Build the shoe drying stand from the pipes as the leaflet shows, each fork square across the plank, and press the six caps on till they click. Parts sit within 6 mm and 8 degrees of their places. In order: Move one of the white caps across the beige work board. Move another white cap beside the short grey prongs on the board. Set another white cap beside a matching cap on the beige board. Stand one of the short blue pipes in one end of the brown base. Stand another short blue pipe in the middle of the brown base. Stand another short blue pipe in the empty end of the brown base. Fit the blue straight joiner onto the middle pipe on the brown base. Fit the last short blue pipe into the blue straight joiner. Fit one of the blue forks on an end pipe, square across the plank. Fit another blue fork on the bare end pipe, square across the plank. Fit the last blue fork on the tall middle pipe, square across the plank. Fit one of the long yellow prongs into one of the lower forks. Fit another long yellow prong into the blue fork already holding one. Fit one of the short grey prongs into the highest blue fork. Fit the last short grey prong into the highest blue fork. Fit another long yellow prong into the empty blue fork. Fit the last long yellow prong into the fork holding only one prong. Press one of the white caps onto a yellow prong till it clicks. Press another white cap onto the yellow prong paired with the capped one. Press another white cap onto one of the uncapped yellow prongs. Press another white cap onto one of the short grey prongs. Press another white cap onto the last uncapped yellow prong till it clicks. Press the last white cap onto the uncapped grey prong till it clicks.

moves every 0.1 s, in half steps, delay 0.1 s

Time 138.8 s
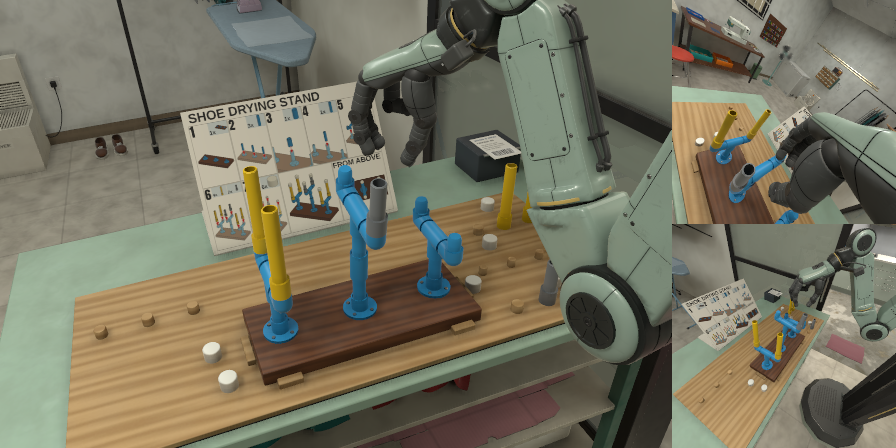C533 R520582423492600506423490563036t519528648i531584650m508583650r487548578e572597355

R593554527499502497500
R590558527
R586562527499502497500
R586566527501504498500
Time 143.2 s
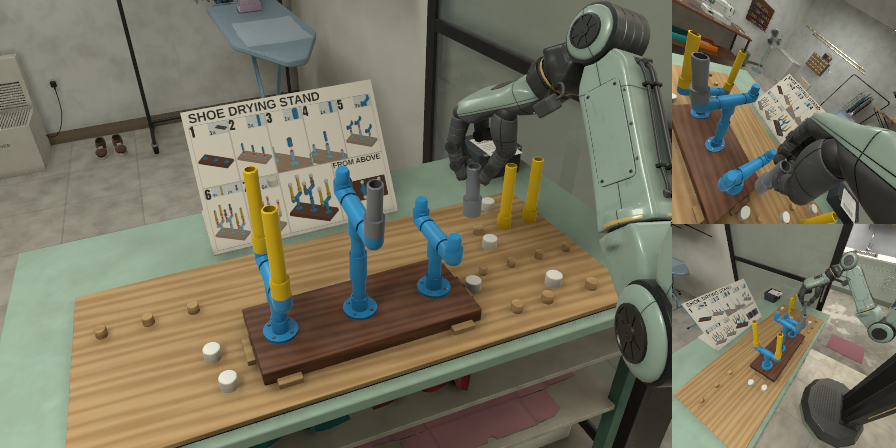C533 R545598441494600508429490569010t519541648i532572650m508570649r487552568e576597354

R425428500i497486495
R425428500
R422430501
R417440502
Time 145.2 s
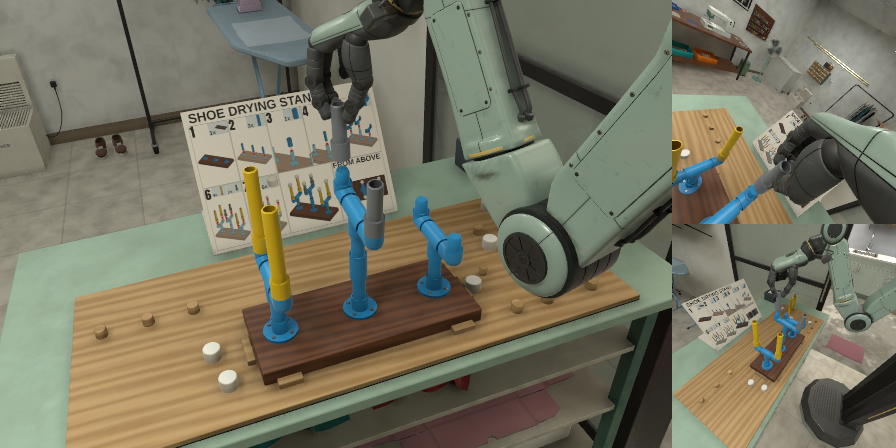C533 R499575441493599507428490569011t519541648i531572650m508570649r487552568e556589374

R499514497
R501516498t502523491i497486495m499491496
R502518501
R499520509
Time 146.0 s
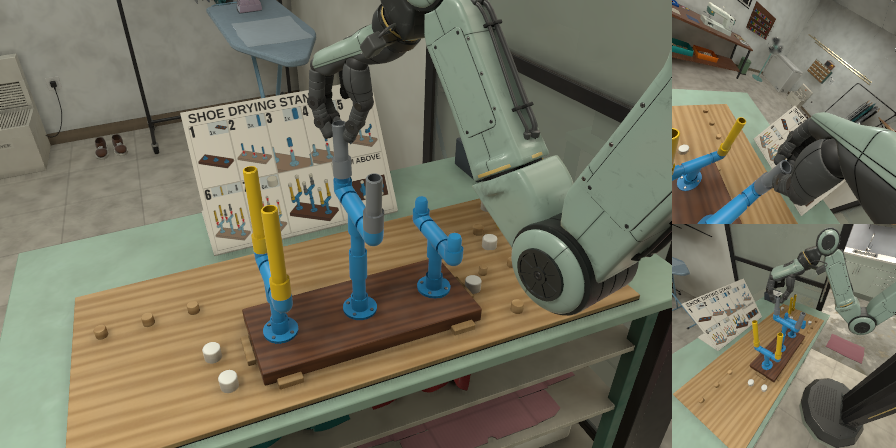C533 R498584444493599507428490569011t519541648i530572650m508570649r487552568e558591371

R499522516i498485494
R499512509
hold
hold
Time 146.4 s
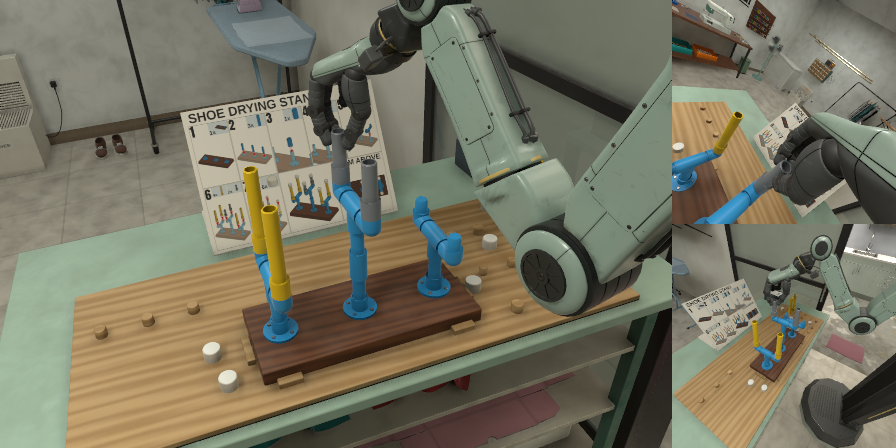C533 R498587447493599507428490569010t518541648i531571649m508570649r487552568e559591371

hold
Rt501513496i498493497m500495498
R500498500t501500500i500499500m500499500
Rt500499500i500501500m500501500
R500496500
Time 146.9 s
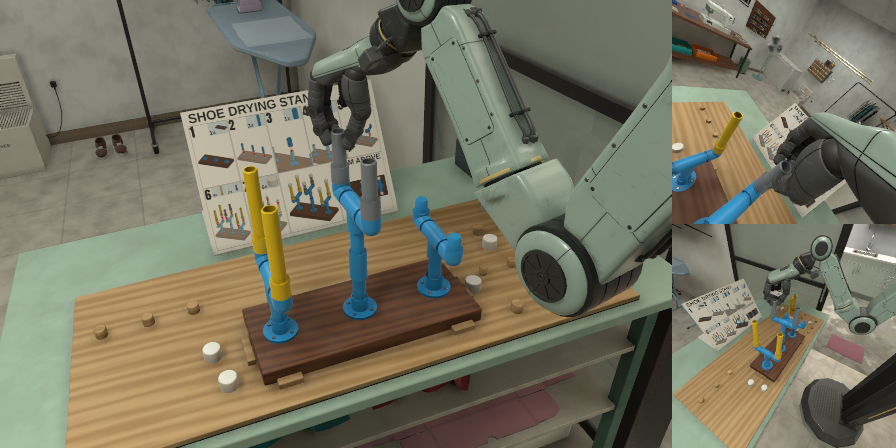C533 R498587447493599507428490569013t519539648i532572650m508570649r487552568e559591371

R500496500t500500499i500501500m500501500
R500492500i500501500m500501500
R500474500t500496500i500505500m500505500r500500501
R507458504500502500500t500491501i500510500m500511500r500498505
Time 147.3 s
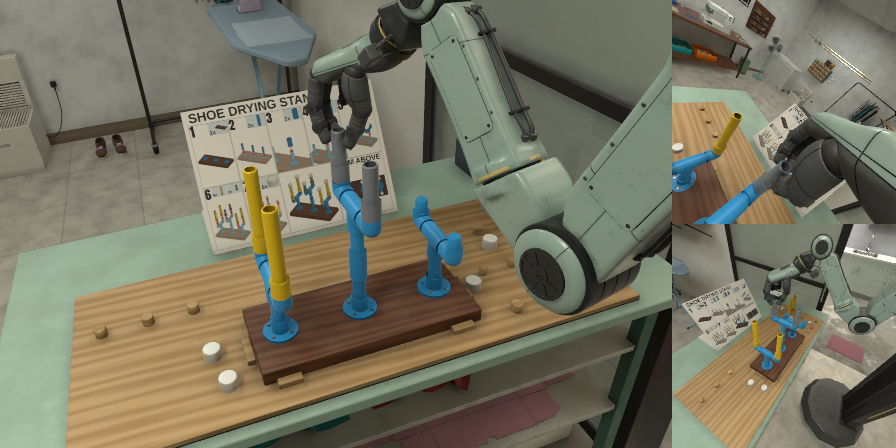C533 R498585447493599507428490569016t519538648i532574650m508572649r487552568e558590372

R534462521499506502500t500491501i499510500m500512500r500497508
R566476542499508502500i499505500m500507500r500497508
R585494553500510500500t501498500r500499506
R593512556498512499500r500500504
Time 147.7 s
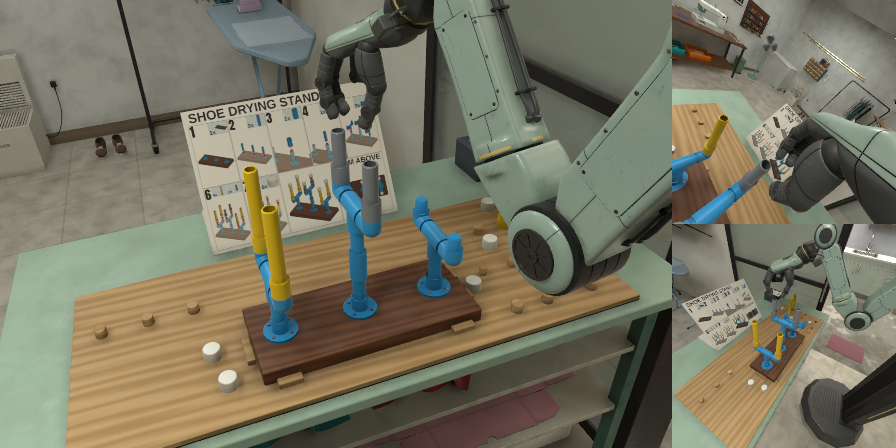C533 R507578454492599508431489572036t519529649i531584650m508584649r487548576e561588379

R591526555498510499500
R587534554498508499500r500500501
R582544551498508499500
R581552548
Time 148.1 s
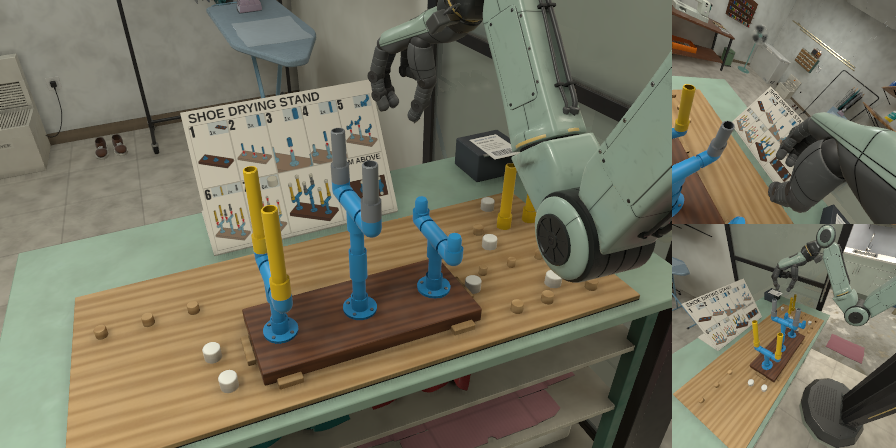C533 R527584466493600506437490577035t520529649i531584650m508584649r487549579e569589380

R580558547501504498500
R578560546501504498500
R575560546501504498500
R577560547501506498500
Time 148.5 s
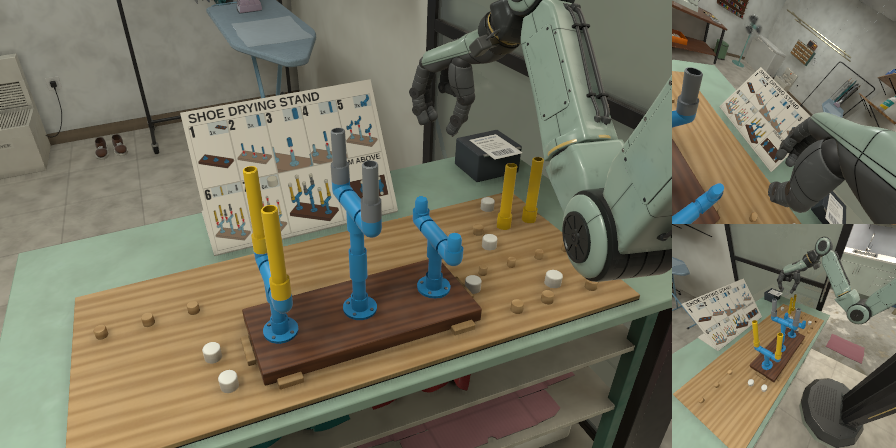C533 R544597476493600506439491579036t520529649i531584650m508584649r487549579e576589380

R577558547
R577558547502504497500
R577556550502504497500
R577556550501506498500
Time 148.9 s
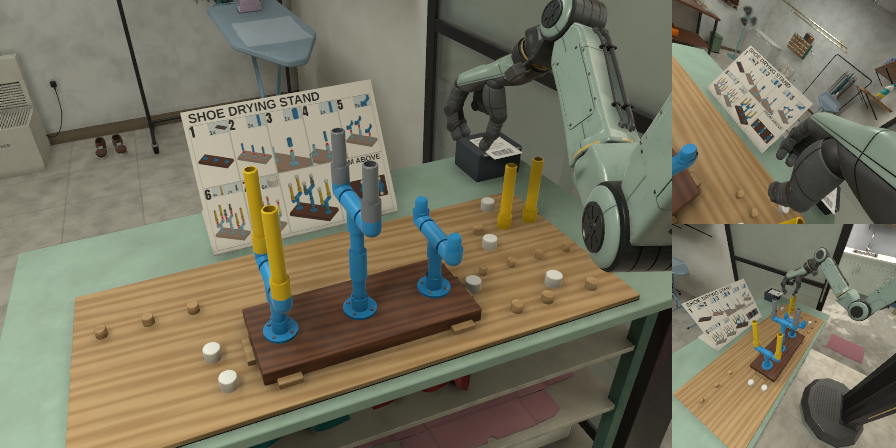C533 R561611487494600506441492580036t520529649i531584650m508584649r487549579e581588383

R578554548503506499500
R575552546503504499500
R559544538502504497500
R538532526
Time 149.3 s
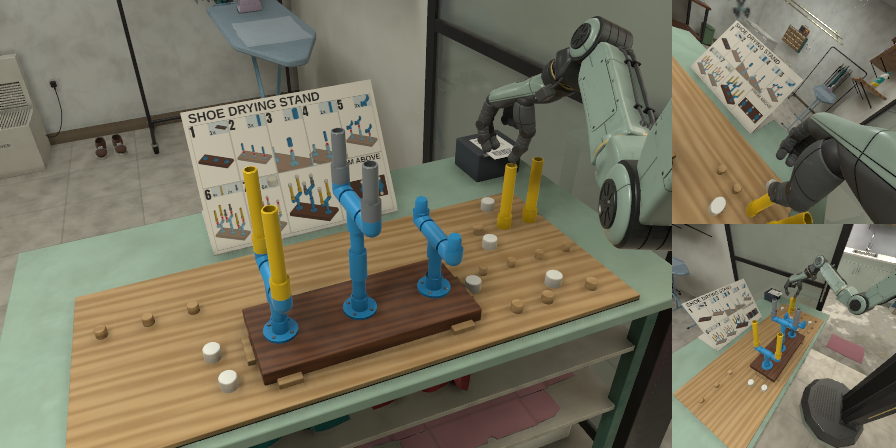C533 R578623497494600506444492582036t520529649i531584650m508584649r487549579e587584389

R518516512503502499500
hold
hold
hold
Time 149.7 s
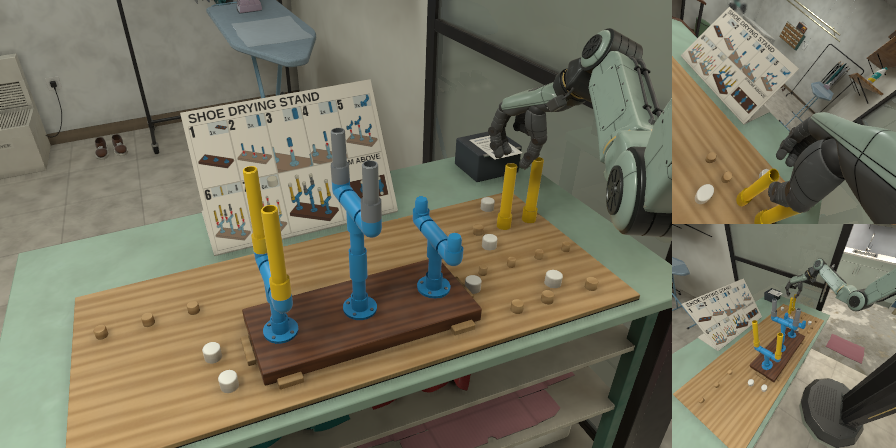C533 R582626500495600507445491583036t520529649i531584650m508584649r487549579e588584390

hold
hold
R497518501t500503500i500498500m500498500
R497534501t500507500i500494500m500494500
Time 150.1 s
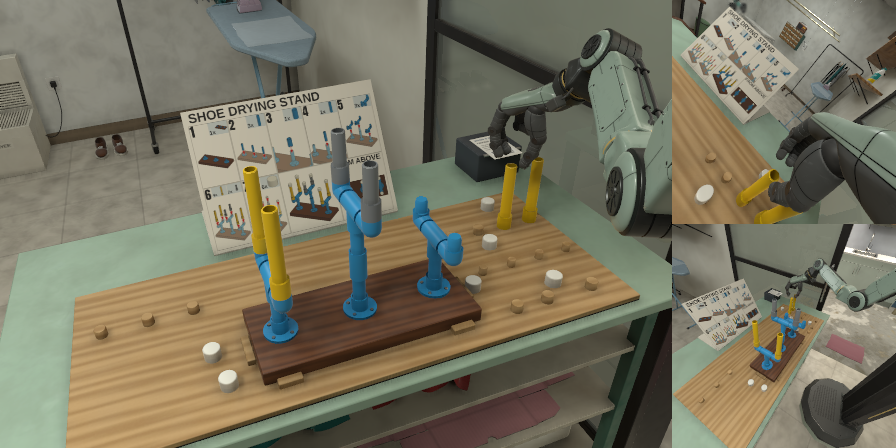C533 R581627500495600508445491583035t520530649i531583650m508583649r487549579e588584389

R497538501t500510500i500491500m500491500
R499532502t500511500i500490500m500489500
R500518500t500501500i500498500m500499500
Rt501509498i499496499m500496499r500500499
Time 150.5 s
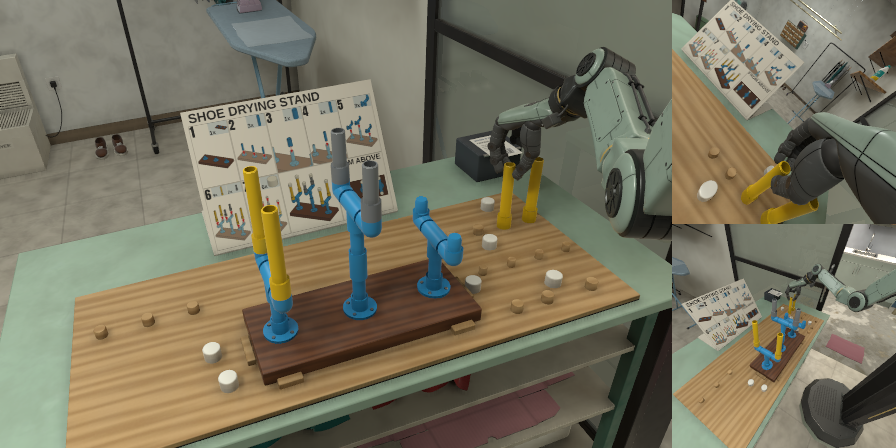C533 R581634500495600507445491583016t520539649i531574650m508574650r487549579e588584389

Rt502523491i498490496m500491495r500500496
R500500500t504535484i497482493m499483492
R500500500t504534484i497482493r500500496
R500496500i497481493m499483492r500500497
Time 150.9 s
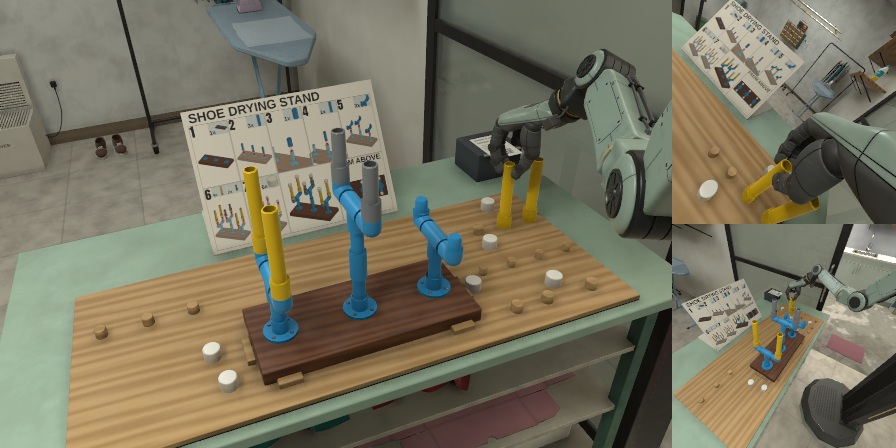C533 R581634500495600507445491583011t520544647i530574649m508573649r487549575e588584389

R500480500r500500497
R498460496r500501497
R490438483r500501497
R480426465498498499500
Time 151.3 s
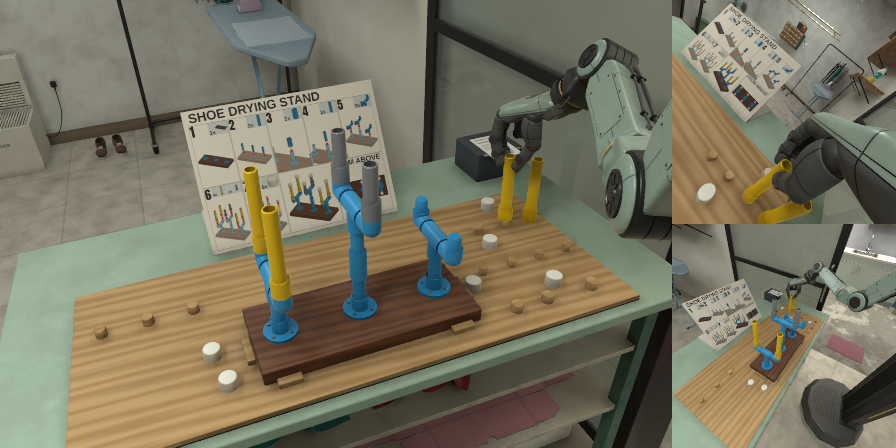C533 R580626498495600508445491583011t520544647i530574649m508573649r487550571e587585388

R469428445498496499500r500501497
R459436431500494500500t503532486
R455442424
R453444423497496501500t503531486r500501499
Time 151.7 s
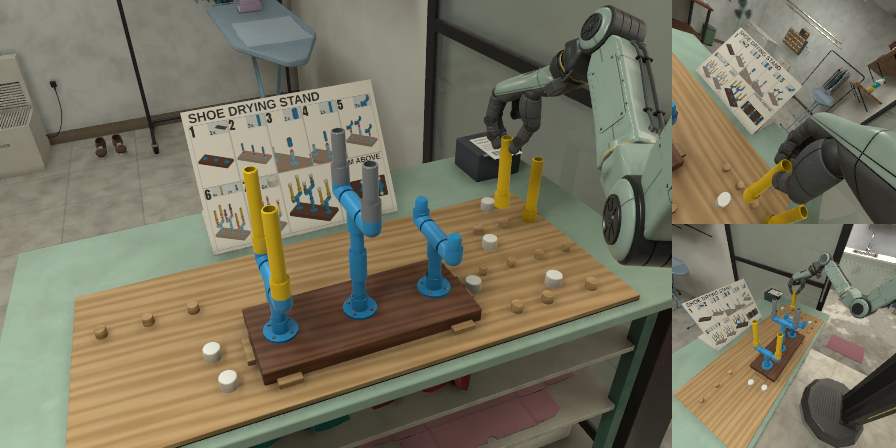C533 R573611484496600509443490581011t520543647i530574649m508573649r487551568e584589379

R455444424497494501500
R454442425i498482493m499484493
R455440428499496502500t502530486m499485493
R452438429
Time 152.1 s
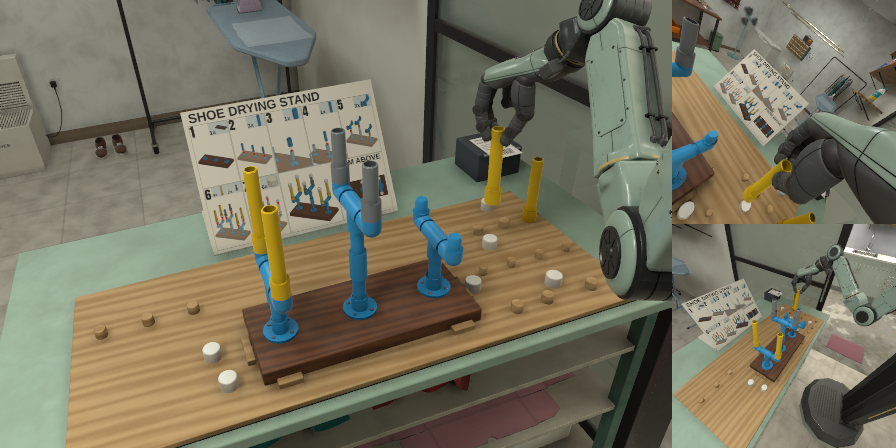C533 R563598468495599509440490580010t520543647i532573649m507573649r487551568e581593371

R450444425496496502500
R449454422496494502500
R448464416497494501500t502529487i496485494
R447468414497494501500
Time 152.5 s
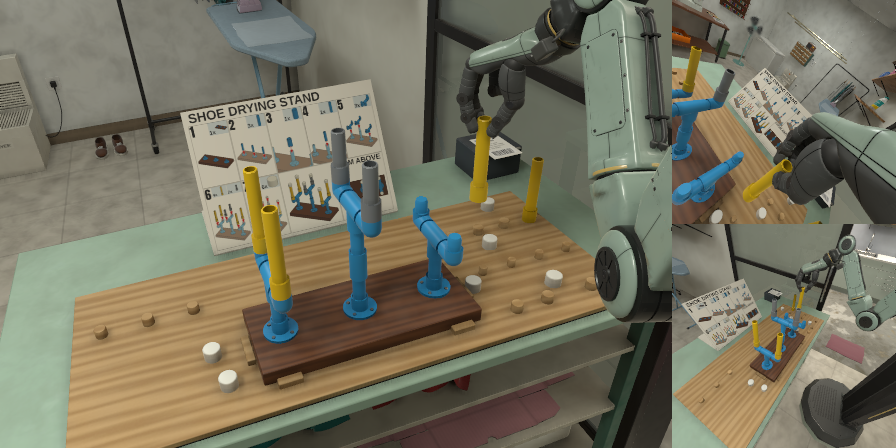C533 R552588451495599508438490578010t520544647i532572649m507573649r487551568e578595365

R447474414497492501500
R448480416497492501500
R458488433497494501500
R472496452497496501500t502530487i497483494m500484493
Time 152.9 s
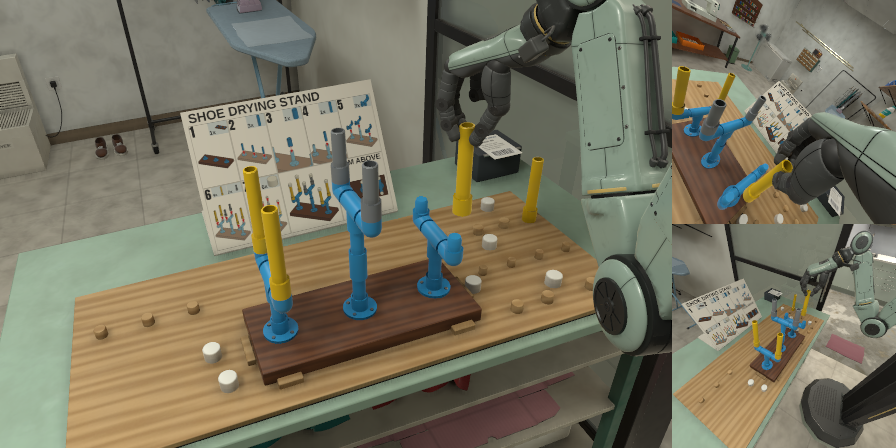C533 R542583433495600508434490575010t520544647i531572649m507573649r487551568e575596357

R485500475497496501500
hold
hold
Rt502529488i497484494
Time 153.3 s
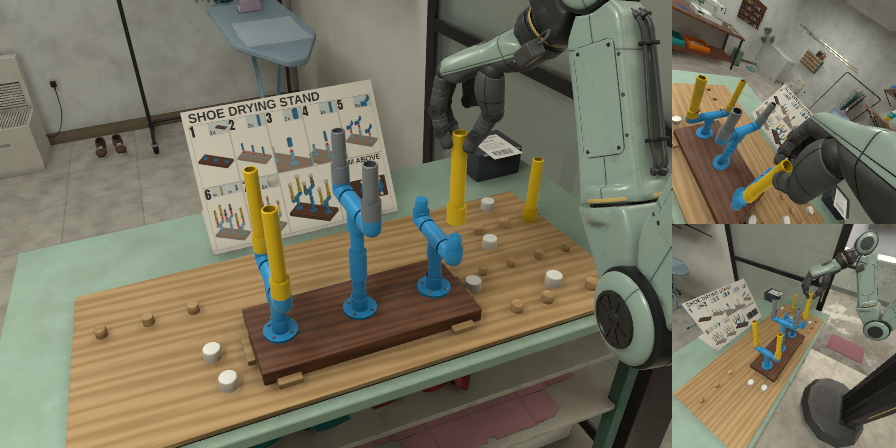C533 R540583430494600507433491574010t520543647i531572649m507573649r487551568e575597356

Rt502528488m500485493
Ri497485494
Rt502528488
hold
R500500500
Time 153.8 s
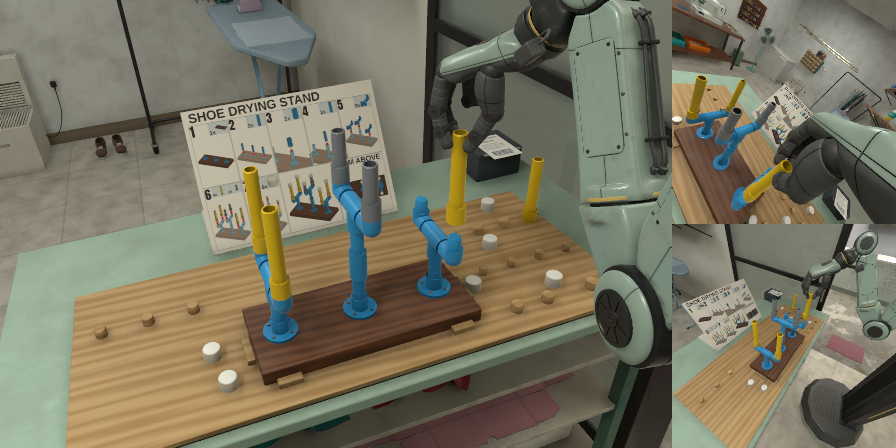C533 R540583430494600507433491574010t520543647i531572649m508573649r487551568e575597356

hold
R501502498
R501510498
R501520496t501527489m500486494
R502524494502500501500
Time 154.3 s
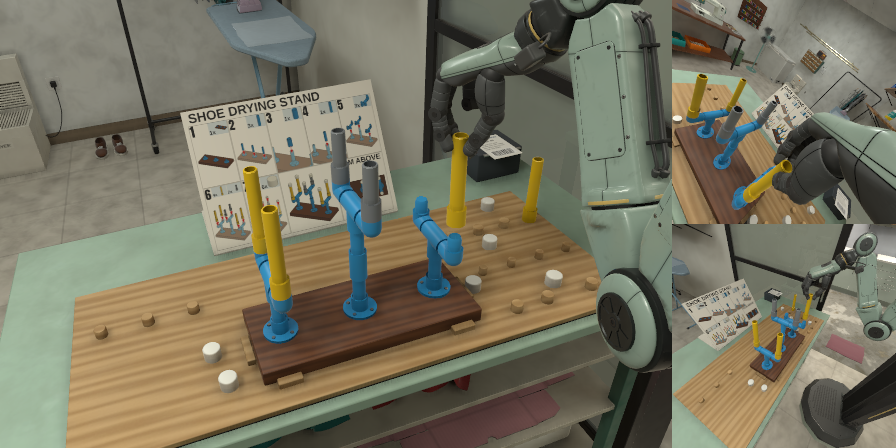C533 R540585430494600507433491574010t520543647i531572649m508573649r487551568e575597353

R503524495
R501520498
R500518500
R500520500
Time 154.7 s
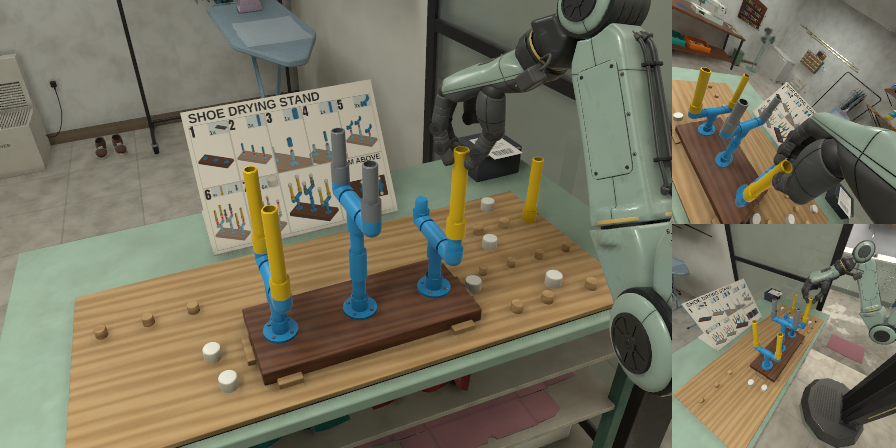C533 R541590429494600507433491574010t520543648i531571649m508573649r487551568e576598347

R500524500
R500526500
R500524500
R500514500
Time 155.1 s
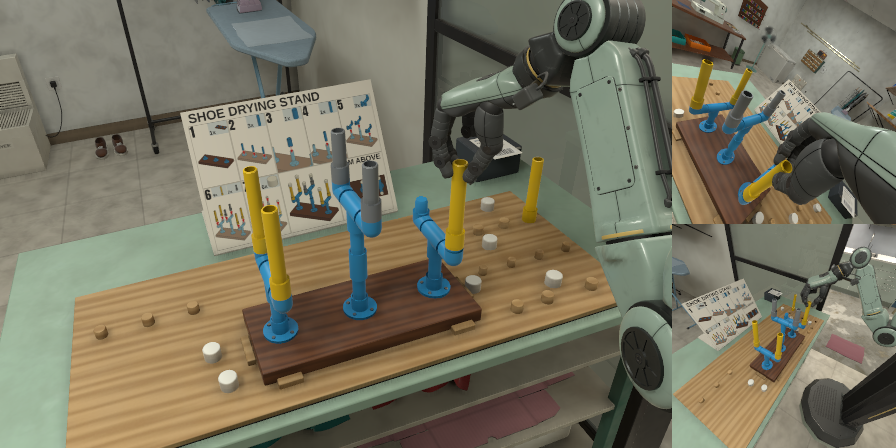C533 R541595429494600507433491574010t520543648i531571649m508573649r487551568e577598343

hold
hold
Rt501521492i498489496m499489495
R500498500t500507498i499496499m500496499
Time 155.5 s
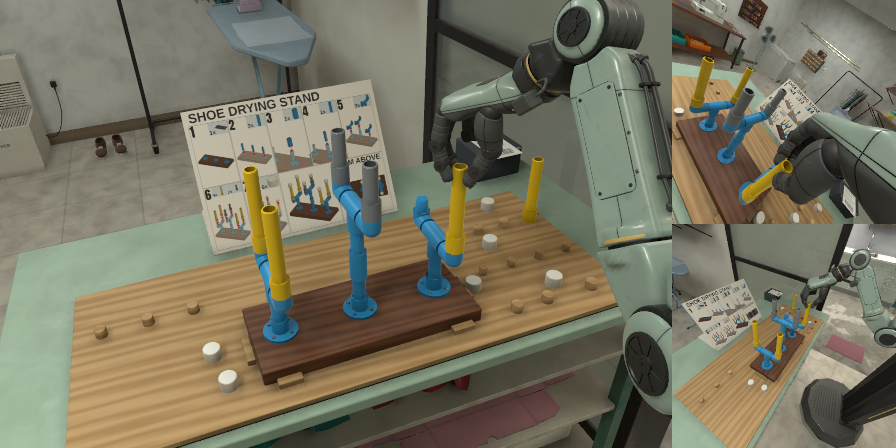C533 R541596429494600507433490574010t520543648i531571649m508573649r487551568e577598342

Rt500499500i500501500m501500500
R499498502m501501500
R500496500i500501500
R500492500t500500499m500501500
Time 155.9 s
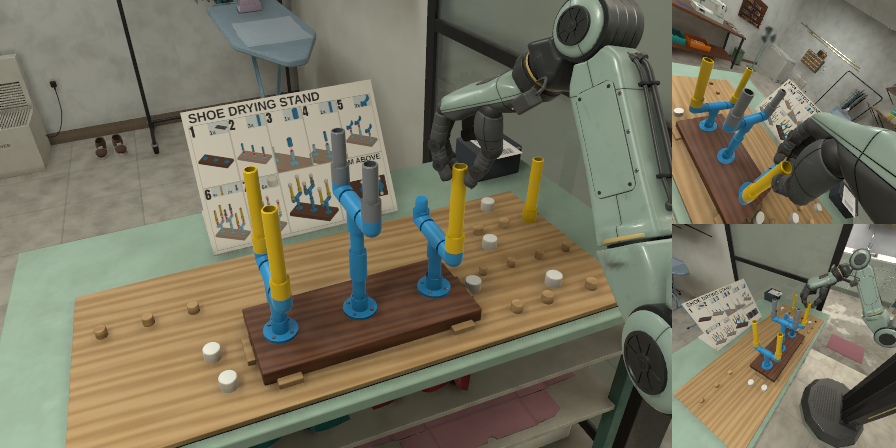C533 R540595430494600507433491574015t520540648i532574649m509575649r487551568e577598343

R500482500t500498500i500503500m500503500
R500472500t500492500i499508500m499507500r500499503
R500460500t500488501i499511500m499510500r500498507
R505454506t500491500i499507500m500507500r500497508
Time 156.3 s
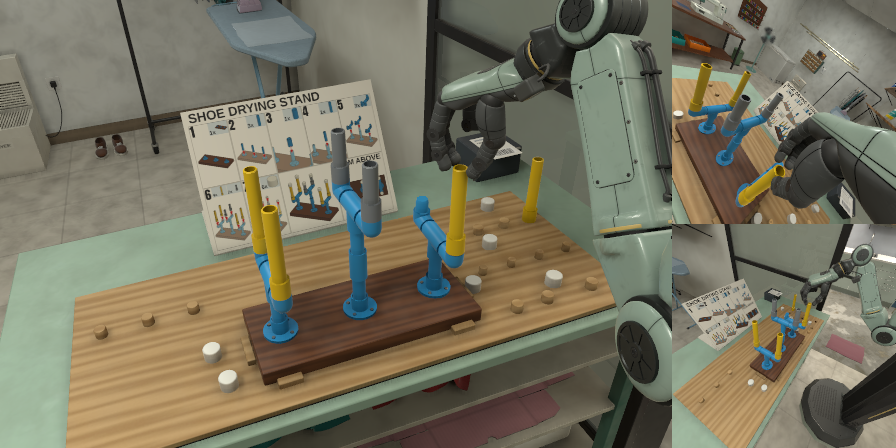C533 R541589429494600508433490574029t519533648i531581649m508582649r487550571e576598348

R527474535t500496500m500502500r500498507
R551502568t500499500r500499505
R565520585498502499500r500500503
R567528587
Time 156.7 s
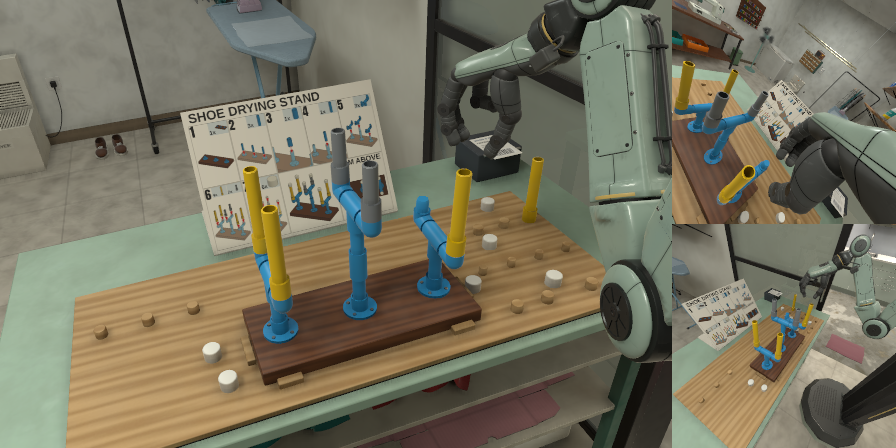C533 R550588442494600507433491574036t519528648i530584649m508584649r487548579e577596360

R566532584500502500500
R565534583501504498500r500500501
R563536581501506498500
R563540581501506498500
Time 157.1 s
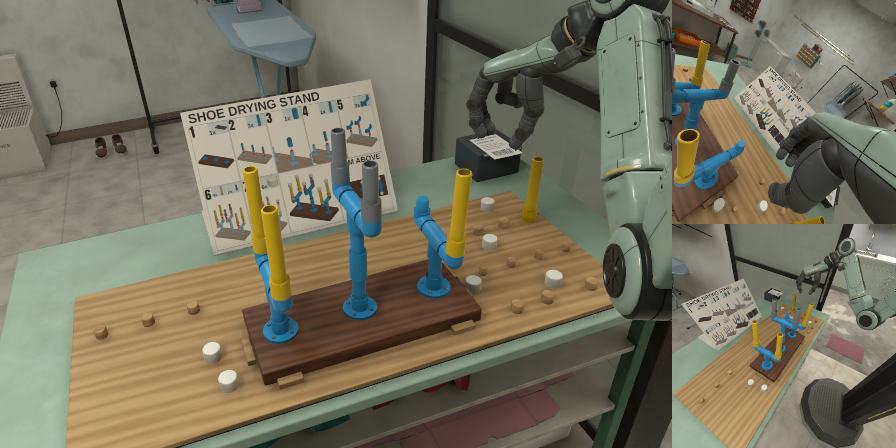C533 R564595460494600506435492576036t519528648i530584649m508584649r487548580e582593370

R562546580500506500500
R560552579500508500500
R558556575501510498500
R556558574501510498500
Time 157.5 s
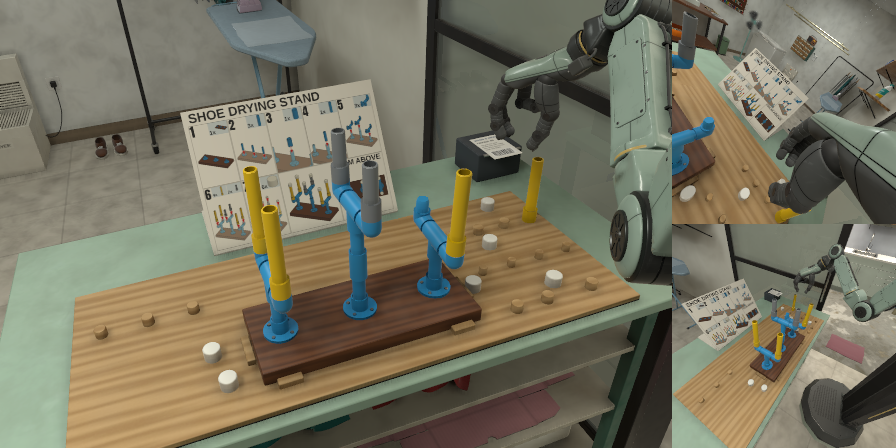C533 R577606478494600505439493579036t519528648i530584649m508584649r487548580e586589379

R555556576504508498500
R555554579504508498500
R554554578504506498500
R552552574504504498500
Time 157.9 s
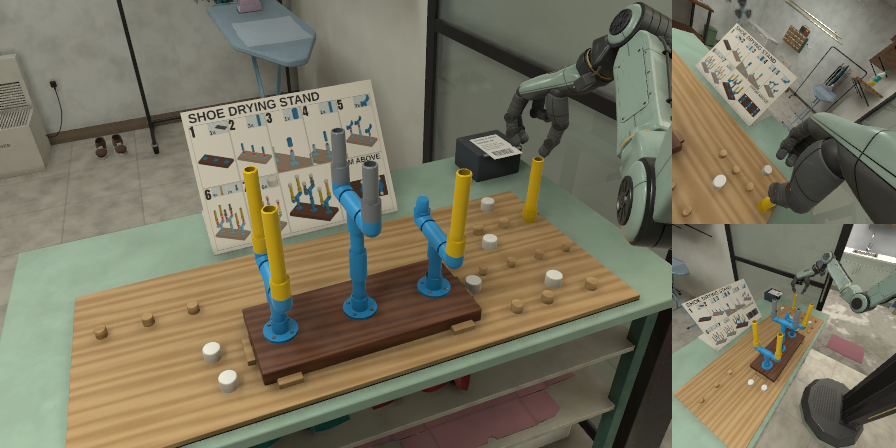C533 R589618495494600505443492582036t519528648i530584649m508584649r487548580e592583389

R540544559504504498500
R528534541
R515520520504502498500
hold
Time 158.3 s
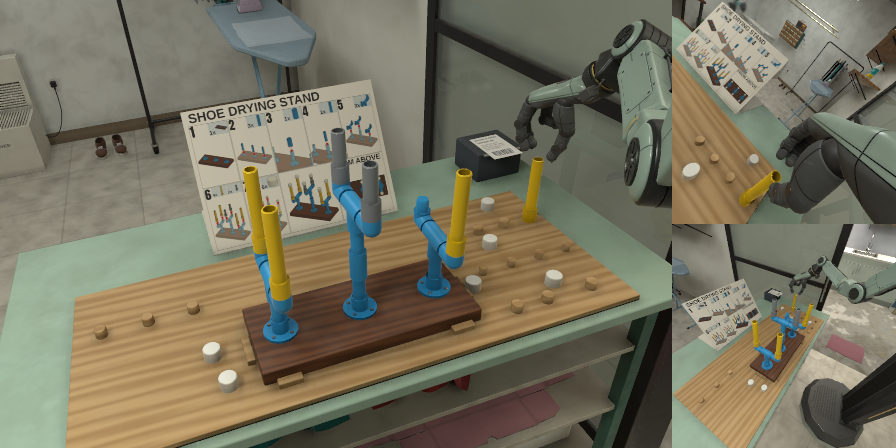C533 R596626504495600506445492583036t519528648i530584649m508584649r487548580e595578396

hold
hold
hold
hold
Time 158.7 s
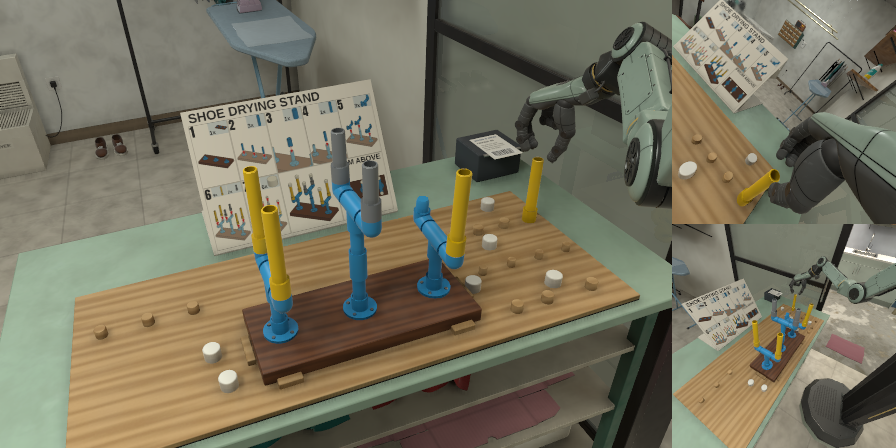C533 R596626504495600507445491583036t519528648i530584649m508584649r487548580e595579396

hold
R499518502
R497534501t500504500i500497500m500496500
R497538501t500507500i500493500m500493500
R500532500t500510500i500490500m500490500
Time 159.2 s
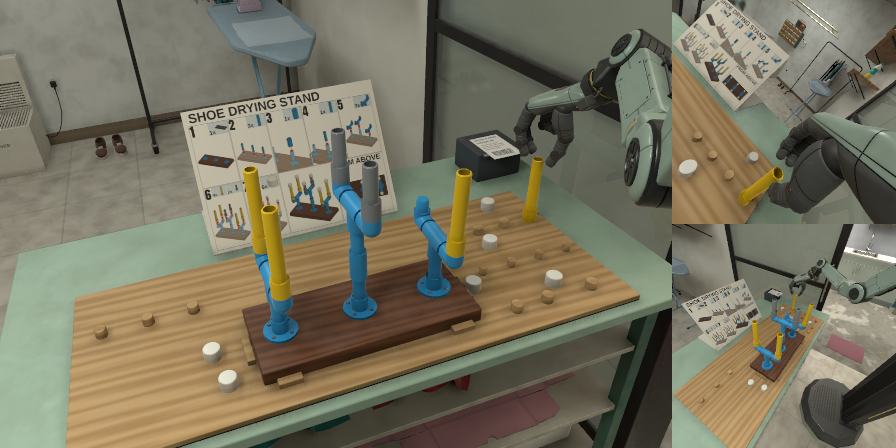C533 R596631504495600507445491583032t519530648i530582649m508581649r487548580e595579396

R500518500t500510500i500490500m500489500
Rt500509500i500491500m500496500
Rt500499500i500496500m500496500
Rt501506498i499498499m500497499r500500499
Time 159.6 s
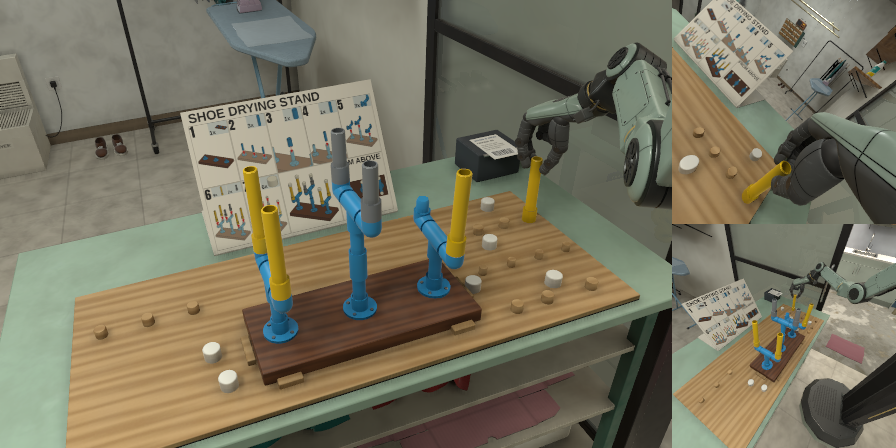C533 R596634505495600507445491583014t519539649i531572650m508573650r487548580e595579396

Rt503521492i498492496m500490495r500500497
R500498500t504534486i498487494m499486492r500500496
R501480498t504534486i498485494m499485492r500500496
R498458496t504534485i497483493m499484492r500500496
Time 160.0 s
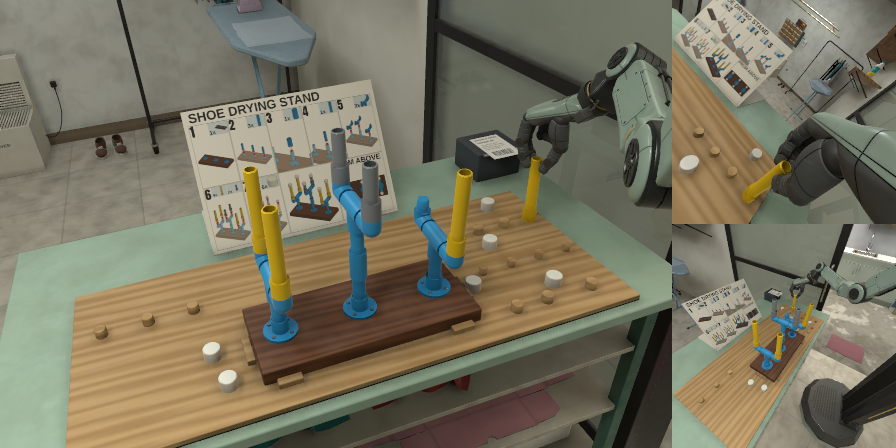C533 R596633505495600507445491583010t520542647i531572649m508570648r487548577e595579396

R483438489i496482493r500500497
R465428476r500501497
R445428463t504531486m499486493r500501497
R432434454t504530487i497482493r500501497
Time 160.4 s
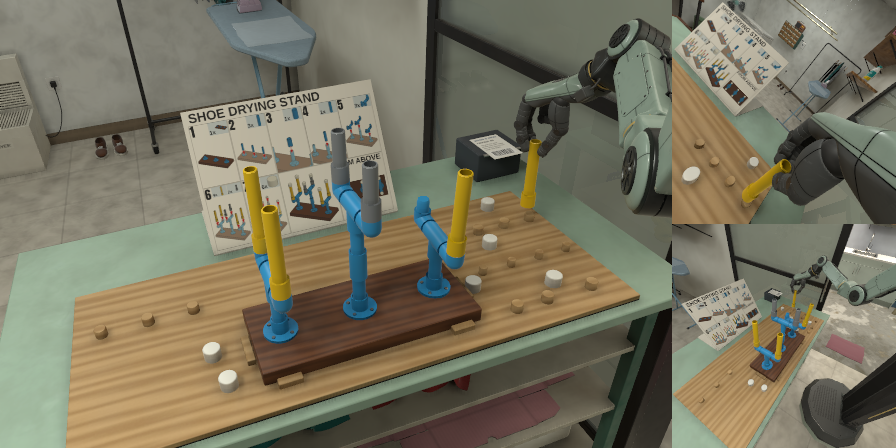C533 R591619501496600508445491583010t520542647i531573649m508570649r487549572e591582391

R426440449499502502500t503528488i497483494m499487494r500501497
R426442449m500487494r500501497
R427440451t503527489m500488495r500501498
R429436452t503526490r500502499
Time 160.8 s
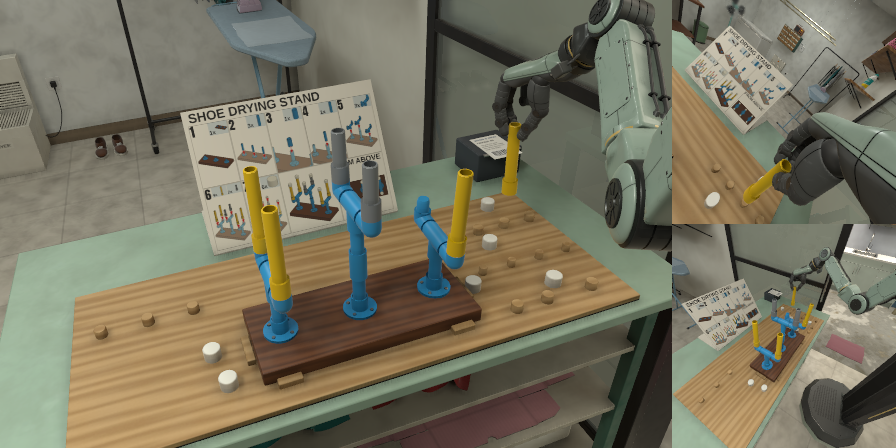C533 R575606490495600508446491584009t520543647i531573650m507569649r487550568e585587384

R430434453500500500500t503525490i497484494m500489495
R430432453
R429434452497502501500t503524490
R426440449m500490495
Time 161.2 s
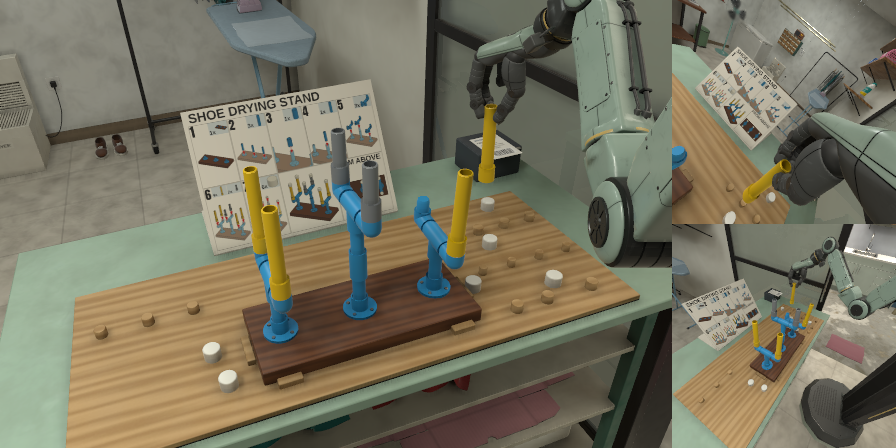C533 R560591479496599509447490584010t520542647i531573650m507569649r487552568e579588382

R421454446
R418466442
R416478438497500501500
R421486439499502502500
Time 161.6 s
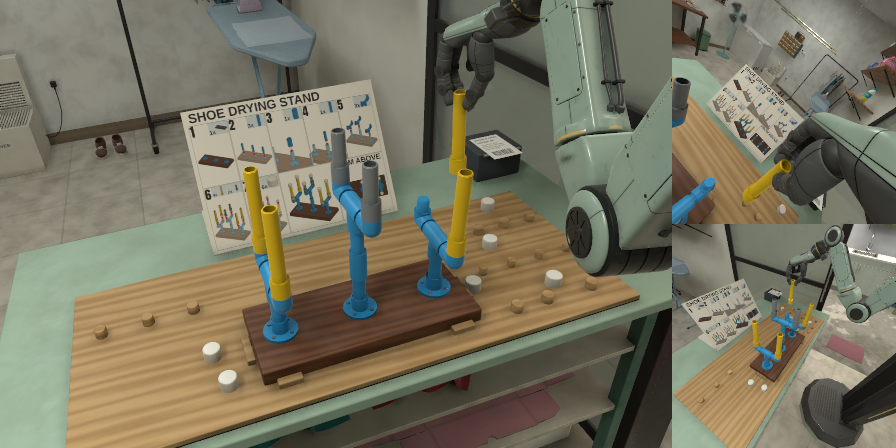C533 R544582467496600508447491585010t520542647i531573650m507569649r487552568e572590379

R436496452
R455504467
R478506483
hold
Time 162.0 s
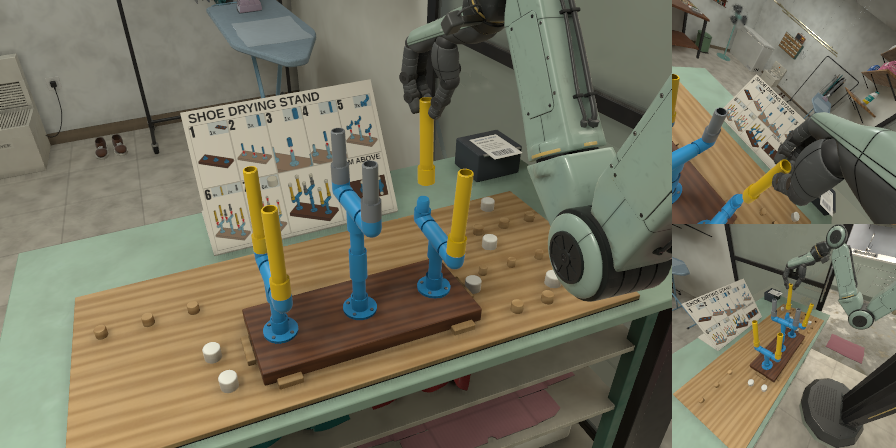C533 R531582457496600508448491585010t520542647i531573650m507569649r487552568e568591374

hold
hold
hold
hold
